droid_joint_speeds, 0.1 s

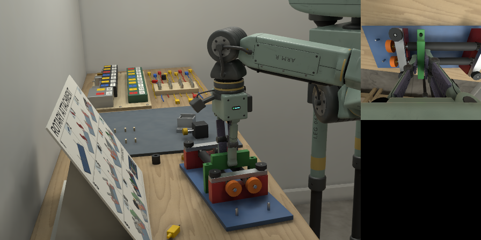R joints -59 106 67 123 64 99 -43, 584 -44 89, 0 0 -100, -44 -90 0, 13. Torso joints 591. Base. Camera 1323 672 483, -62 -73 -29, -76 65 -5

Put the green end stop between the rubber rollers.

[0.00, 0.00, 0.01, 0.00, 0.01, -0.01, 0.00, 0.77, 0.000, 0.000, 0.000, 0.00]
